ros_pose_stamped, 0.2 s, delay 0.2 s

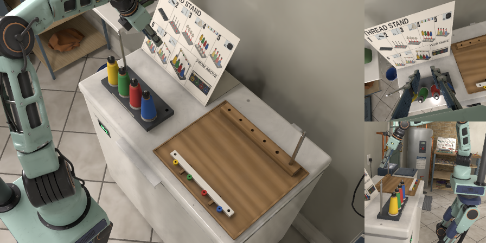R 586 234 292, 42 -3 -91, -8 -100 0, 36. Base. Camera -35 -553 1209, 40 42 -82, 72 -70 -1
pose: {position: {x: 0.5857, y: 0.2339, z: 0.2921}, orientation: {x: 0.975, y: -0.040, z: 0.217, w: 0.008}}
gripper: {position: 0.0358}
base: {forward: 0.0000, left: 0.0000, turn_left: 0.000}

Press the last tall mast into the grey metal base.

pose: {position: {x: 0.6011, y: 0.1334, z: 0.2945}, orientation: {x: 0.975, y: -0.042, z: 0.218, w: 0.014}}
gripper: {position: 0.0364}
base: {forward: -0.0002, left: 0.0001, turn_left: 0.000}
